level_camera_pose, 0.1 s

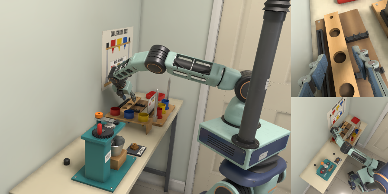R -61 552 1471, 24 69 68, 94 0 -33, 54. Camera 621, 2 34 94, 100 -7 0
R485638618524569568594500467054

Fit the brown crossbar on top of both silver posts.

R485643621524570568594500467054
